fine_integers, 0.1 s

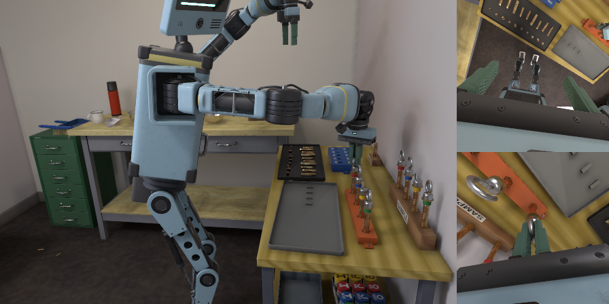R 590 -298 139, 0 0 -100, -66 75 0, 8. L 453 26 536, 1 0 -100, 0 -100 0, 110. Base. Camera 71 -1334 558, 8 95 -31, 99 -10 -6
58978,-29837,13931,11051,-29387,63,811,45297,2643,53637,-31396,-7,-139,11000,0,0,0

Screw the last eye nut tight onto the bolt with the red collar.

58969,-29840,13802,11106,-29362,62,4392,45330,2629,53626,-31395,-7,-136,11000,-6,10,-1
